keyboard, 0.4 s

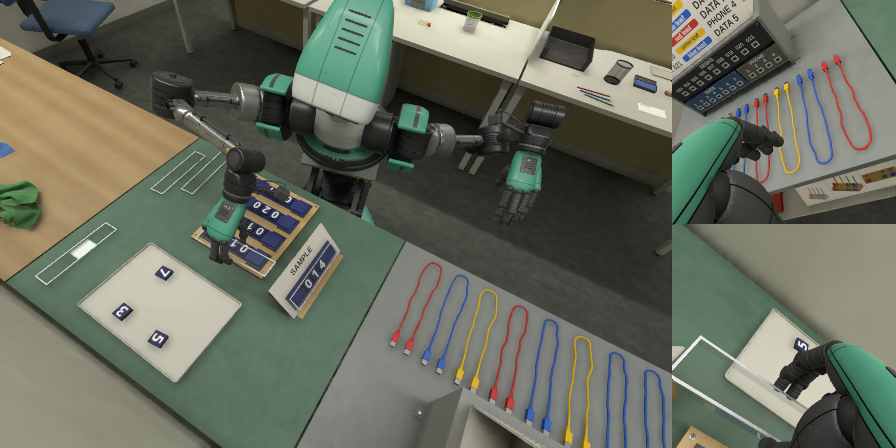R -180 684 407, 0 100 -2, -48 -1 -88, 42, tips 15 18 124, 24 75 125, 6 75 125, -10 42 56, -22 42 51. L 472 605 540, -1 100 0, 25 0 97, 96, tips 15 12 123, 21 -106 124, 4 -106 125, -13 -107 122, -28 -104 102. Base. Camera 821, 7 81 59, 100 -9 0

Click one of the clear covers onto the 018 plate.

R> a26 f57 w67 e1 x15
